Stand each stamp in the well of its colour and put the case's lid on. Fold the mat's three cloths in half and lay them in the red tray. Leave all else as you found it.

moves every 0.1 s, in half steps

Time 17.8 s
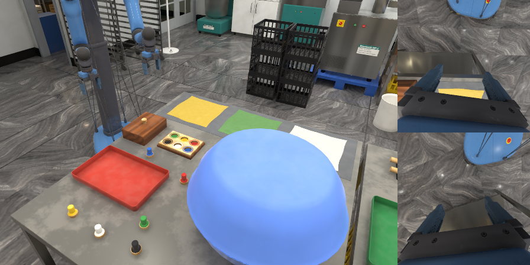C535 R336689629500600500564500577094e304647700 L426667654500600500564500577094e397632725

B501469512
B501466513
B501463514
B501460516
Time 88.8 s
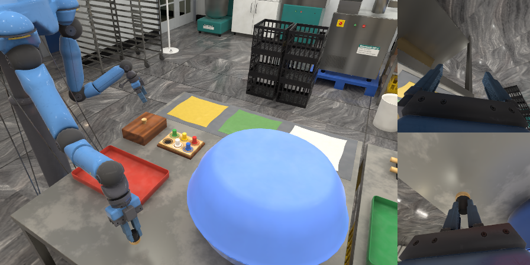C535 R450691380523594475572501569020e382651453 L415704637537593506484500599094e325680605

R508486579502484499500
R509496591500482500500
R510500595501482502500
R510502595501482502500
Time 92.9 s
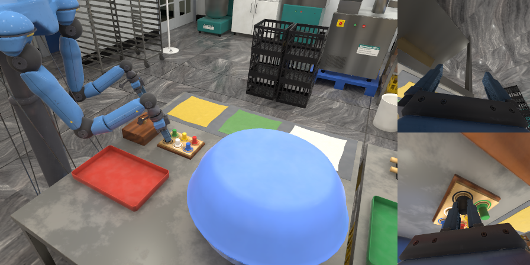C535 R463700524534594505483501599020e370674508 L415704637537593506484500599094e325680605

hold
hold
R500500500500498500518
hold
hold
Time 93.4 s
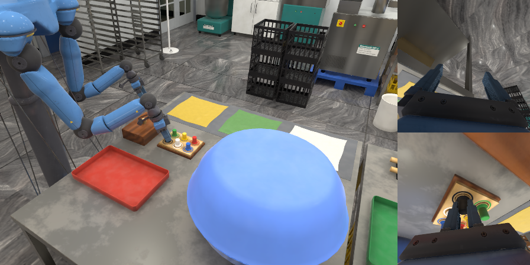C535 R463700524534594506482500598020e370674508 L415704637537593506484500599094e325680605

hold
hold
hold
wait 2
R500496500 L500496500
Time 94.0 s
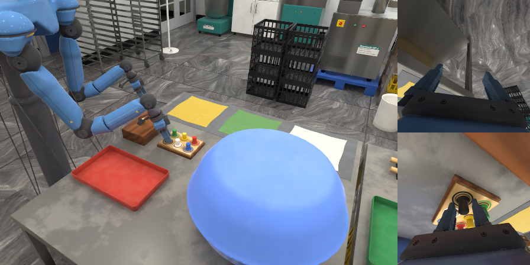C535 R463700524534594506482500598038e370674508 L415704637537593506484500599094e325680605

R500484500e500484500 L500484500e500484500
R500468500e500466500 L500468500e500466500
R498456501e500458500 L498456501e500458500
R498448499e502458501 L498448501e504460501
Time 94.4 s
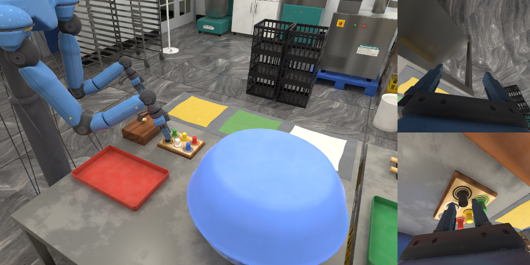C535 R463694524534594506482500598038e370668508 L415697637537593506484500599094e326674605

R499450498e504458501 L500450500e505460503
R500458500e502458499 L500458500e500460500
R500462500e500460500 L500462500e498460501
R500462500e500460500 L500462500e500460500
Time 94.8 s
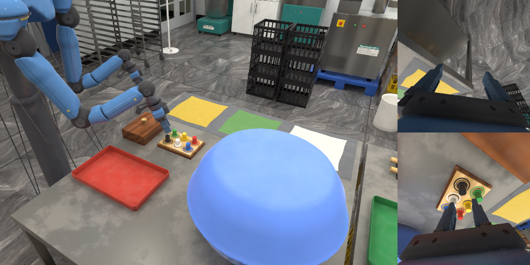C535 R463684524534594506482500598038e370658508 L415687637537593506484500599094e326665605

R500462500e500460500 L500460500e500460500
R498466501e498460501 L500466500e498460499
R498478501e496468499 L500478500e495464497
hold
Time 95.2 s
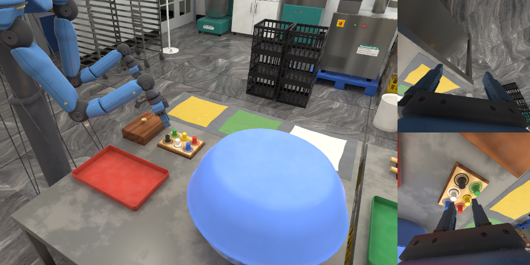C535 R463677524534594506482500598038e370650508 L415680638537593506484500599094e326656605

hold
hold
hold
hold
